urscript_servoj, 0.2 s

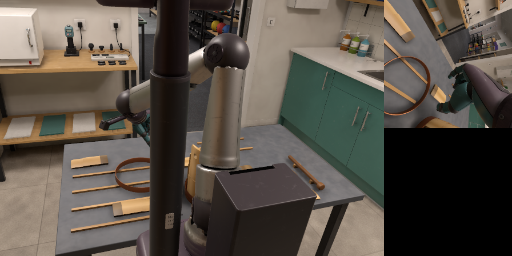R joints 18 22 49 111 -75 54 64, 521 72 170, 0 -45 -89, 100 1 0, 49, tips 15 3 125, 15 90 125, 6 44 74, -10 40 66, -21 39 60. Torso joints 669. Base. Camera -422 251 729, 83 -30 -47, -31 -95 7
servoj([0.3105, 0.3861, 0.8583, 1.9323, -1.3060, 0.9399, 1.1194])
rq_move(125)
set_thumb([0.015, 0.003, 0.125])
set_index([0.015, 0.090, 0.125])
set_middle([0.006, 0.044, 0.074])
set_ring([-0.010, 0.040, 0.066])
set_little([-0.021, 0.039, 0.060])
set_torso([0.669])
set_base([0.000, 0.000, 0.0000])

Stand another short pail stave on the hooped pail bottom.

servoj([0.0496, 0.6176, 0.7782, 1.7382, -1.4350, 1.1593, 1.1781])
rq_move(124)
set_index([0.015, 0.091, 0.126])
set_middle([0.006, 0.043, 0.074])
set_ring([-0.010, 0.041, 0.066])
set_base([0.000, 0.000, 0.0001])
